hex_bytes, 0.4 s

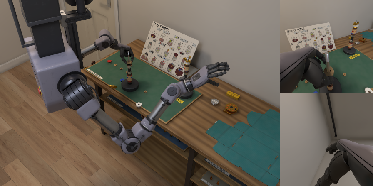R 361 874 1125, 98 18 8, 19 -98 -1, 96, tips 15 -12 123, 26 105 124, 5 106 125, -16 106 122, -40 102 103. L -89 1147 1635, 27 87 -40, -77 -6 -64, 17, tips 16 -24 124, 22 -68 126, 5 -44 65, -12 -42 58, -28 -39 52. Base. Camera 1369, -1 66 75, 100 1 0

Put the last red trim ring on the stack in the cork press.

800800800800800800000800800800800800800800800800800800800800800800800800800800800800C4D80182D8018027C380280080081280280080C8037FF80C800800800
